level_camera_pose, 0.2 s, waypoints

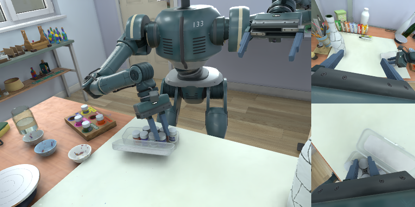R -30 448 603, 21 91 -36, -87 0 -50, 27. L 258 201 571, -50 53 -68, -79 3 61, 110. Base. Camera 501, -5 48 87, 99 11 0
R493612401521591464413500450027 L564550393450553432421503561110 B500500500

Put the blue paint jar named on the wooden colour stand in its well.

R493610401521591464413500450022
